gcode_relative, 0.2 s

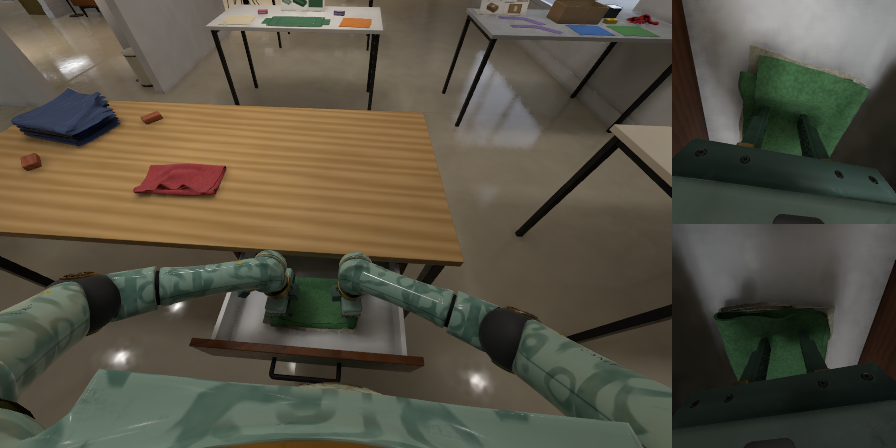R 358 0 722, -2 9 -100, -99 -15 0, 40. L 348 158 721, -1 -10 -100, 100 0 -1, 40. Base. Camera 122 6 1420, 60 5 -80, 8 -100 0

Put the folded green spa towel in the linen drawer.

T1 G91 G1 X-1.9 Y0.6 Z10.2 A0.2 B-0.4 C-0.8 S39.7
T2 G91 G1 X-1.0 Y0.1 Z10.5 A-0.1 B-0.3 C0.4 S40.1
